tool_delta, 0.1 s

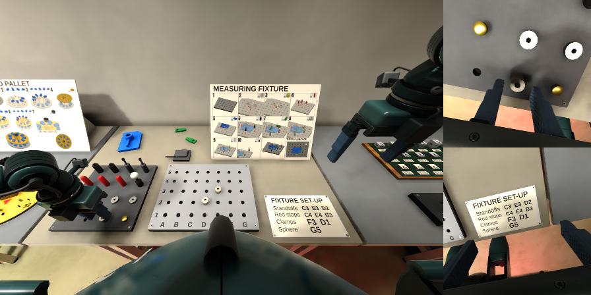R 306 238 221, 0 100 0, 100 0 0, 110. L -352 432 169, 0 100 0, 100 0 0, 36. Base. Head 0 44. Camera 480, 0 69 72, 100 0 0

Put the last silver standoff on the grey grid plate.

R500500500 L501500505
